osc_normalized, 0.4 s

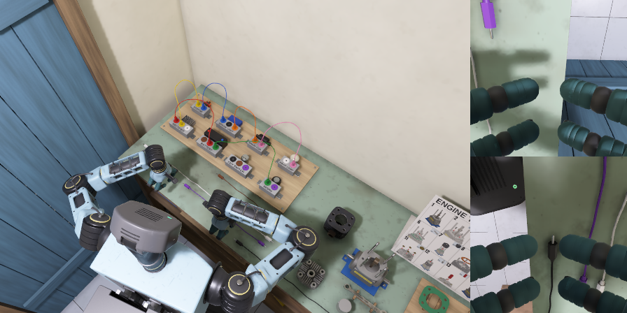R 324 -72 92, -2 -7 -100, 97 -25 0, 13, tips 19 -15 109, 19 15 109, -19 15 109, -19 -14 109. L 411 250 93, 2 6 -100, -96 26 0, 13, tips 19 15 109, 19 -14 109, -19 -15 109, -19 15 109. Base. Camera -93 -333 1408, 47 23 -85, 39 -92 -3

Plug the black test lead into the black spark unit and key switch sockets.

[0.000, 0.000, 0.000, 0.000, 0.000, 0.000, 0.76, 0.000, 0.000, 0.000, 0.000, 0.000, 0.000, 0.000, 0.000, 0.000, 0.000, 0.000, 0.000, 0.001, 0.000, 0.000, 0.000, 0.000, 0.000, 0.76, 0.000, 0.000, 0.000, 0.000, 0.000, 0.000, 0.000, 0.000, 0.000, 0.000, 0.000, 0.000, -0.184, -0.689, 0.000]
